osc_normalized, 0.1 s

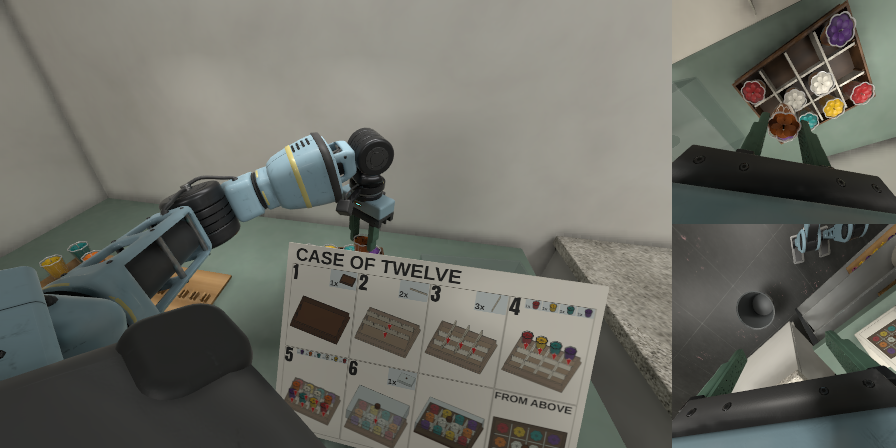R 330 -303 189, 0 1 -100, 0 100 1, 110. L 563 343 138, 2 2 -100, 8 100 2, 40. Base. Head 42 35. Camera 157 59 526, 61 55 -57, 67 -74 0

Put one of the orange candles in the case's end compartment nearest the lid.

[0.000, 0.000, 0.000, 0.000, 0.000, 0.000, -1.00, 0.029, -0.028, -0.023, 0.000, 0.000, 0.000, 0.41, 0.000, 0.000, 0.000, 0.000, 0.000]
